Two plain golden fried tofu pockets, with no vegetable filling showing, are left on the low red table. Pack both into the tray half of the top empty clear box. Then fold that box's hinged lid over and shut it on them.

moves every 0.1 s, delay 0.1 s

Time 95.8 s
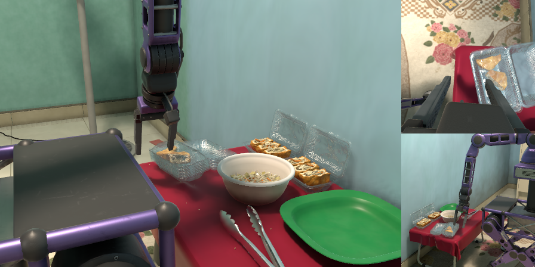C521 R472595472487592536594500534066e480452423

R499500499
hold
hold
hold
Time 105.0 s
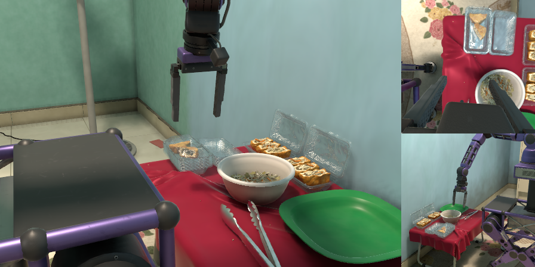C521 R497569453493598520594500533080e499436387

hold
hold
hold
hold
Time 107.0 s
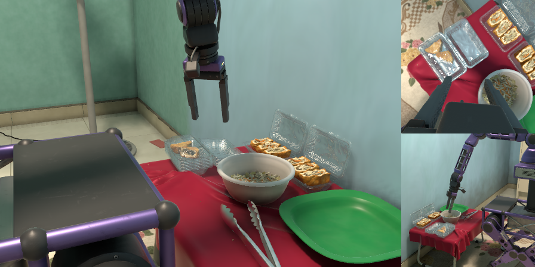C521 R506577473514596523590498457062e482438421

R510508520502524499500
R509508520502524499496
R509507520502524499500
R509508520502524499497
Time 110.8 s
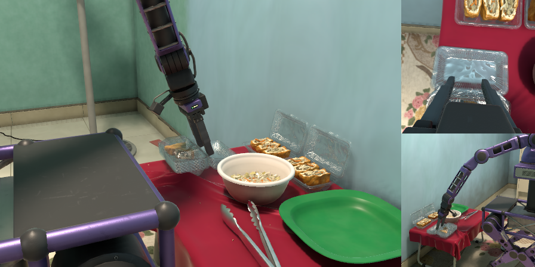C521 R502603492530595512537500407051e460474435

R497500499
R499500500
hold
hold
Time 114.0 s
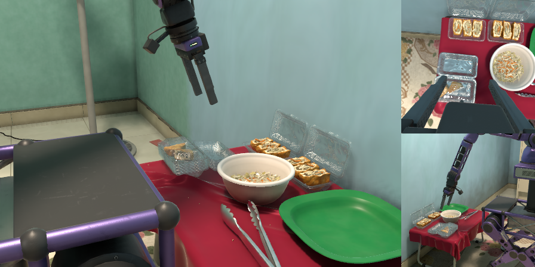C521 R503566480530595512538500407080e460428438

hold
hold
hold
hold
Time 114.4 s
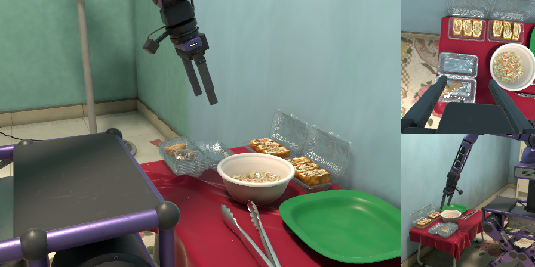C521 R503566480530595512538500407080e460428438

hold
hold
hold
hold
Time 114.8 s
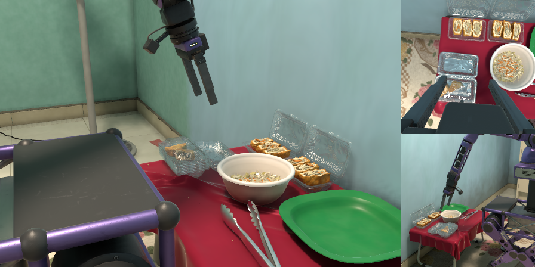C521 R503566480530595512538500407080e460428438

hold
hold
hold
hold
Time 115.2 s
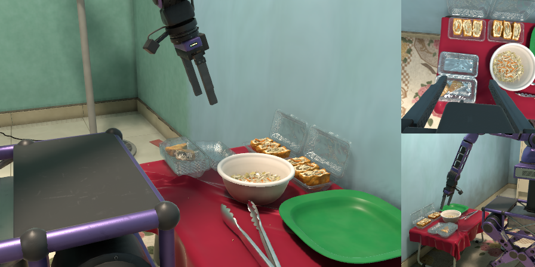C521 R503566480530595512538500407080e460428438

hold
hold
hold
hold
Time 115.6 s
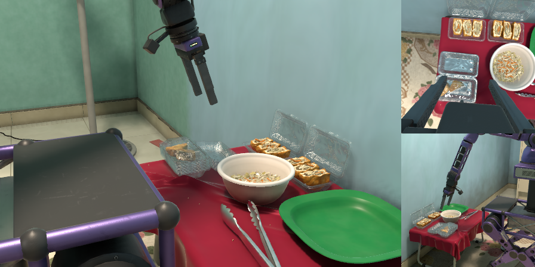C521 R503566480530595512538500407080e460428438

hold
hold
hold
hold
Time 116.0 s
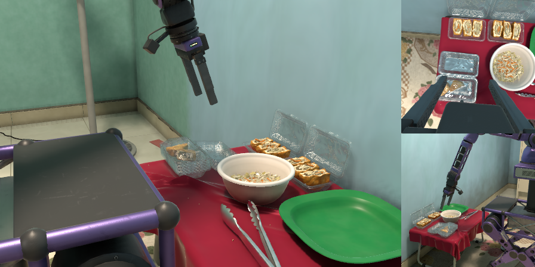C521 R503566480530595512538500407080e460428438

hold
hold
hold
hold
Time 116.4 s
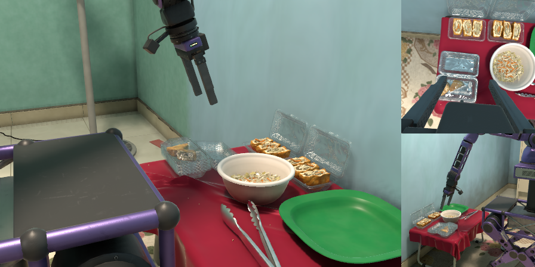C521 R503566480530595512538500407080e460428438

hold
hold
hold
hold
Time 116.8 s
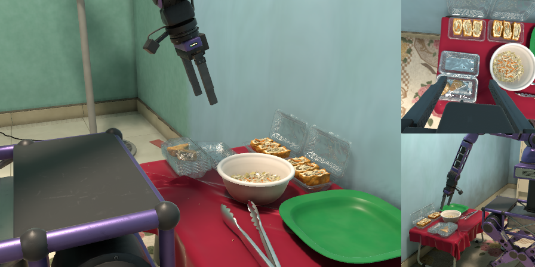C521 R503566480530595512538500407080e460428438

hold
hold
hold
hold
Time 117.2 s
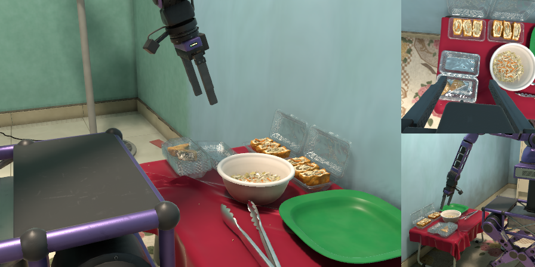C521 R503566480530595512538500407080e460428438

hold
hold
hold
hold
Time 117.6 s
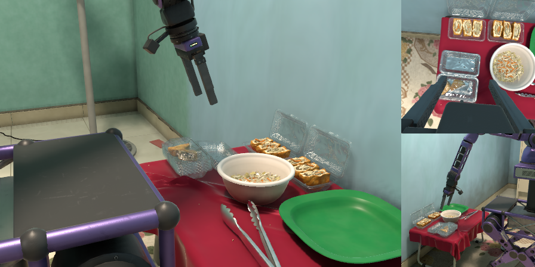C521 R503566480530595512538500407080e460428438

hold
hold
hold
hold
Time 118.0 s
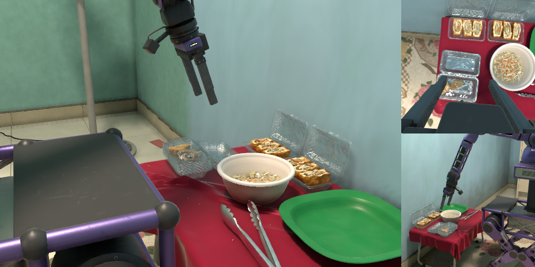C521 R503566480530595512538500407080e460428438

hold
hold
hold
hold
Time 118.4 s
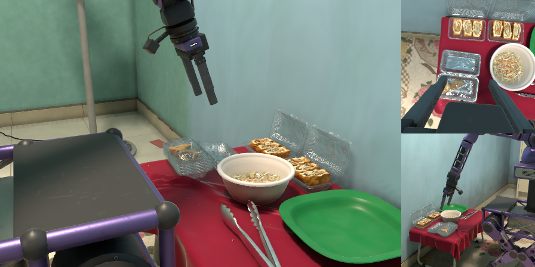C521 R503566480530595512538500407080e460428438

hold
hold
hold
hold
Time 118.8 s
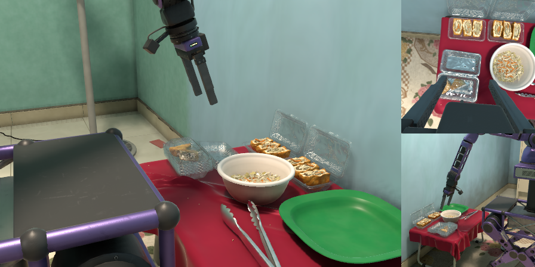C521 R503566480530595512538500407080e460428438

hold
hold
hold
hold
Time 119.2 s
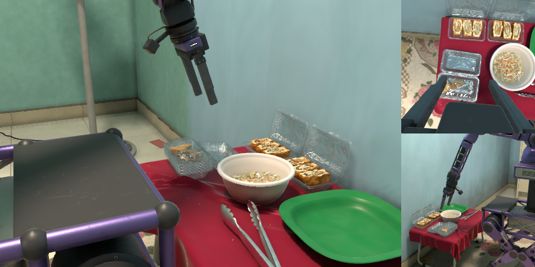C521 R503566480530595512538500407080e460428438

hold
hold
hold
hold
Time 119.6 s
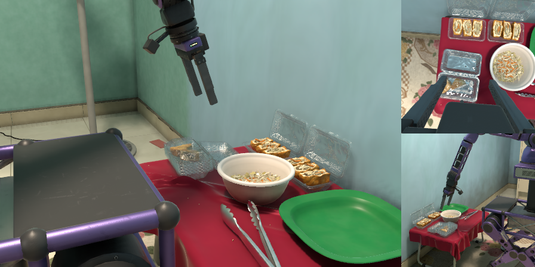C521 R503566480530595512538500407080e460428438

hold
hold
hold
hold
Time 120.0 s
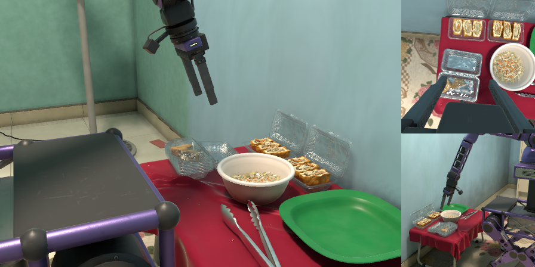C521 R503566480530595512538500407080e460428438

hold
hold
hold
hold
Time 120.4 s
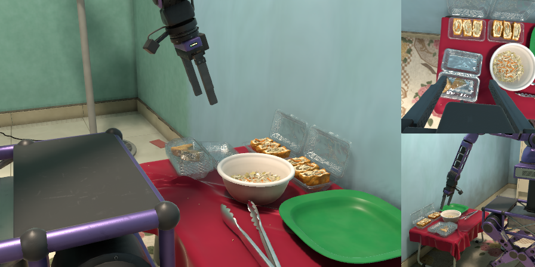C521 R503566480530595512538500407080e460428438

hold
hold
hold
hold
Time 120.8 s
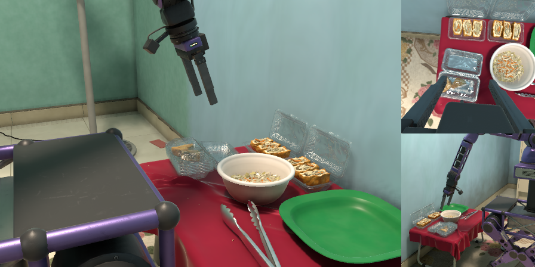C521 R503566480530595512538500407080e460428438

hold
hold
hold
hold
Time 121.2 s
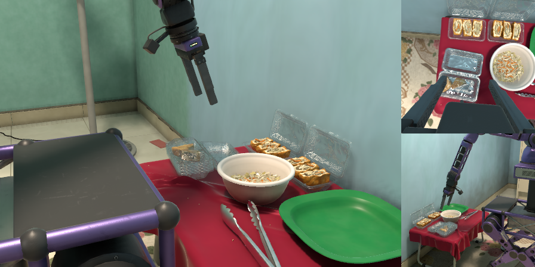C521 R503566480530595512538500407080e460428438

hold
hold
R503507501500501500497
R507515504500501500488
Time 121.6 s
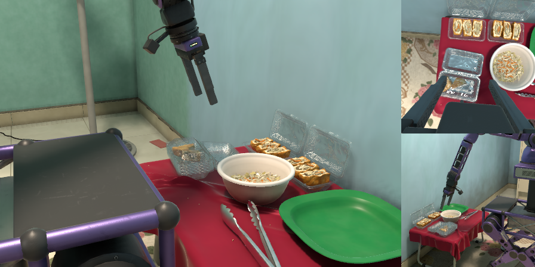C521 R503566480530595512538500407080e460429438

R512526507
R516534509501501499491e516543495
R517540510e515549492
R517541511500502500497e511555490
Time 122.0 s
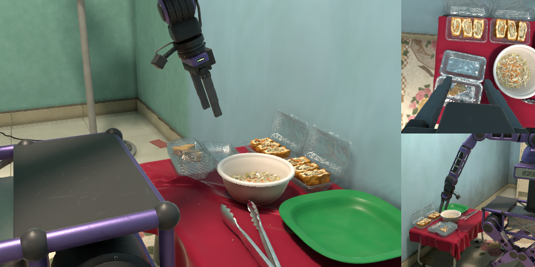C521 R508579483531594512536500407059e466446436

R514537509e506551490
R509531505e501542492
R504526503e498534494
R500522502
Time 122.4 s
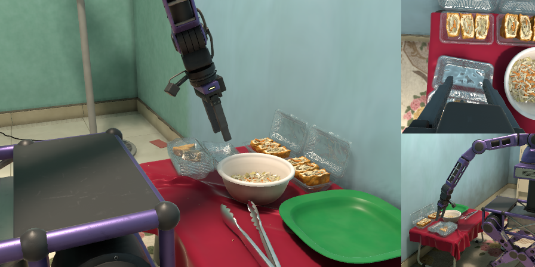C521 R513594486530595510535499406056e468466432

R499519501
R499518500501500500503
R499514500
R499509500
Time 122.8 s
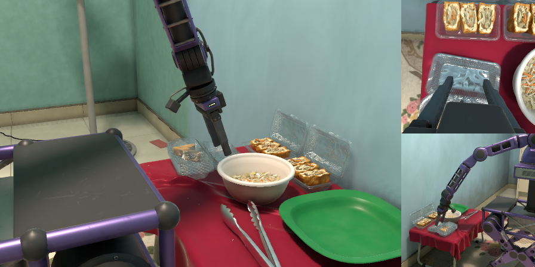C521 R513602486530595511535500406059e466473430

hold
hold
hold
hold
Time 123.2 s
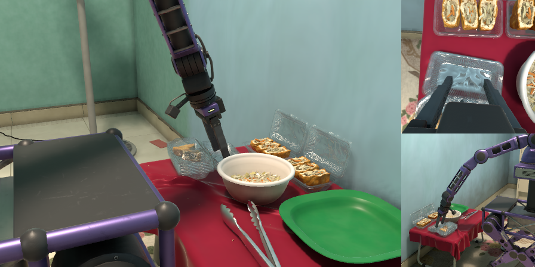C521 R513604486531595511535500406059e466476430

R500500500500500500503
R499501500
R498501500500500500508
R496500500
R495499499500500500506
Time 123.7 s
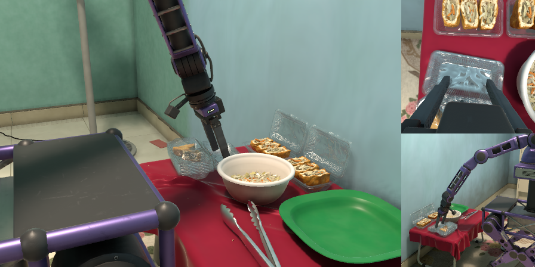C521 R512604486531595511535500406070e465475430

R494500499
R494501500
R494500500500501500500
R495500501
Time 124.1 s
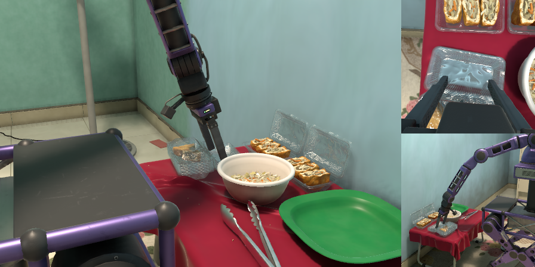C521 R510604486530595511535500406076e464474432

R495500502500501500500
R494500502500501500500
R494500502500501500500
R495500501500501500500
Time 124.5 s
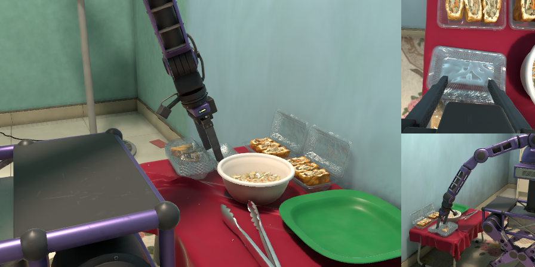C521 R507604487531594511533500406076e463473433

R495500501500501500500
R494500502500501500500
R494501502500501500500
R495500501500501500500
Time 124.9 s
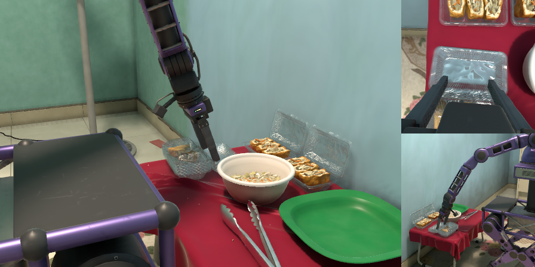C521 R505604487531594511532500405076e461473435

R495500501500501500500
R495500502500501500500
R494501501
R494500501500501500500
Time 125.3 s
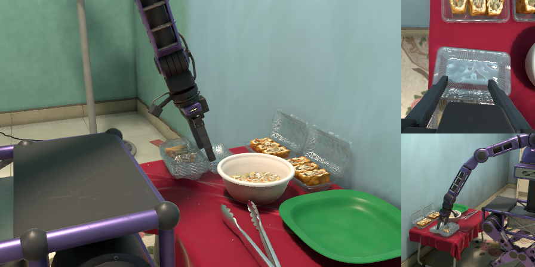C521 R503604488531594510530500405076e459472436

R494500502500501500500
R495500502500502500500
R495500502
R494500502500501500500
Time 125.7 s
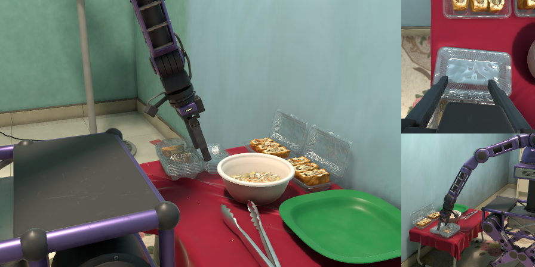C521 R500604489532594509528500404076e458472437

R494500501
R495500501500501500500
R495500502
R494500502500501500500
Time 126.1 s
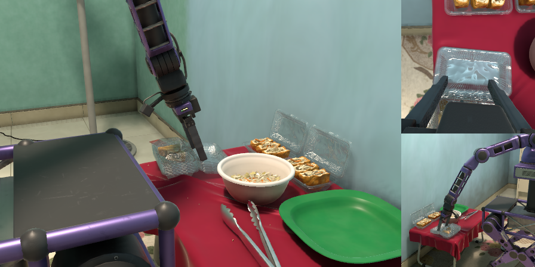C521 R498604489532594509527500404076e456471438

R494500502500502500500
R495500502
R496500501
R497500501
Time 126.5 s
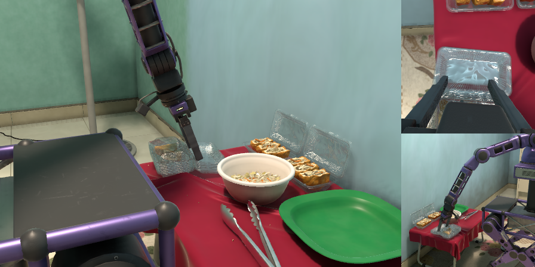C521 R496604490532594509525500403076e455471439

hold
R499500500
hold
hold
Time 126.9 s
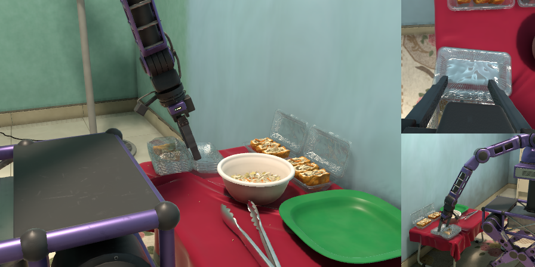C521 R495604490532594508525500403076e454471440

hold
hold
hold
hold
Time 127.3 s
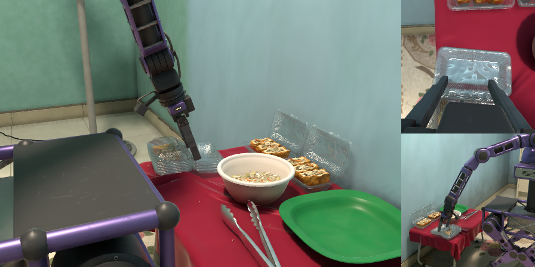C521 R495604490532594509525500403076e454471440

R502498500500501500497
R504495500500501500491
R505489500
R505482499
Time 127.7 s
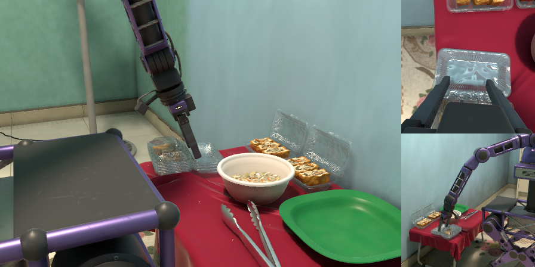C521 R496602490532594508525500403067e455469440

R505472498
R503466496499500501504e508461503
R500460492e506453503
R498458487500500500508
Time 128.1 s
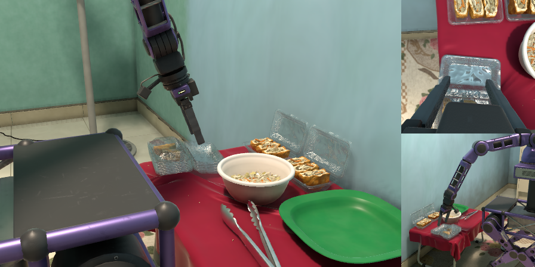C521 R498590489531595508525500403071e457452442

R496458484
R496460482
R497470485
R498481490
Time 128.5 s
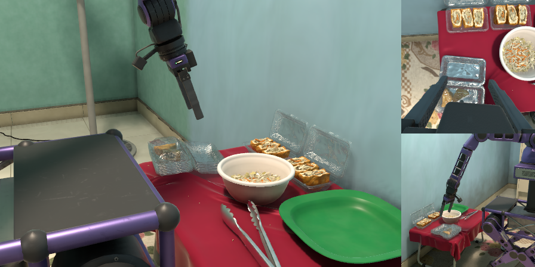C521 R496572482532594509525501403078e453432443

R498491495
hold
hold
hold
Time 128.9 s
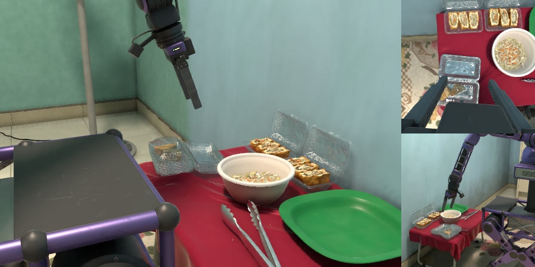C521 R496568480532595508525500403078e453429443

hold
hold
hold
hold
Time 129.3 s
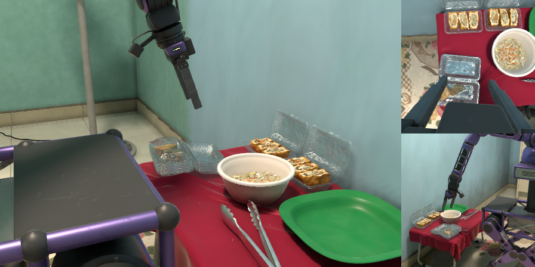C521 R496568480532595508525500403078e453429443

hold
hold
hold
hold
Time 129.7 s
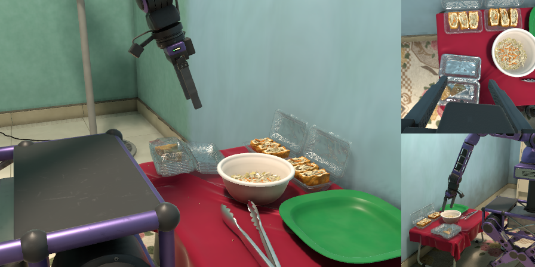C521 R496568480532595508525500403078e453429443

hold
hold
hold
hold
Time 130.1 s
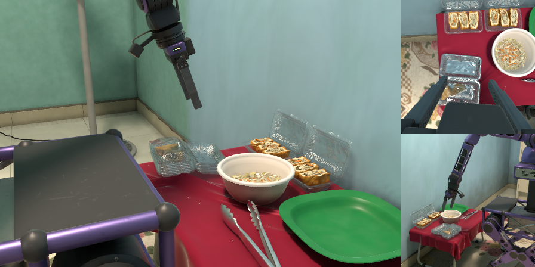C521 R496568480532595508525500403078e453429443

hold
hold
hold
hold
